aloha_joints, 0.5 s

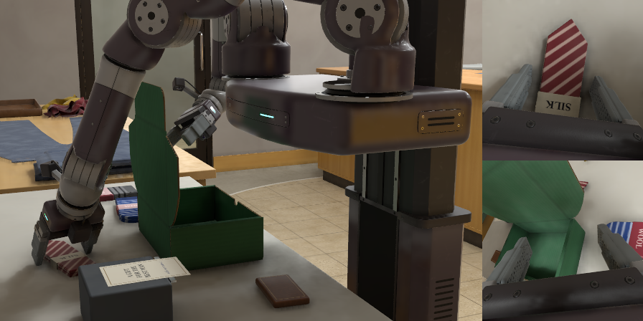R joints 99 27 63 78 -138 -71 -147, 171 -388 967, 72 52 -46, 37 -85 -38, 94. L joints -39 63 39 53 -72 -21 -137, 434 -217 818, 17 -57 -81, -96 -28 0, 83. Torso joints 803. Base. Camera 523 917 1204, -35 -91 -20, -93 36 -1
[-0.688, 1.108, 0.681, 0.918, -1.263, -0.359, -2.398, 0.88, 1.729, 0.479, 1.106, 1.364, -2.413, -1.233, -2.558, 1.00, 0.803, 0.000, 0.000, 0.000]

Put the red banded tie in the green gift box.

[-0.688, 1.070, 0.707, 0.929, -1.246, -0.364, -2.415, 0.48, 1.730, 0.479, 1.107, 1.364, -2.413, -1.233, -2.558, 1.00, 0.803, 0.000, 0.000, 0.000]
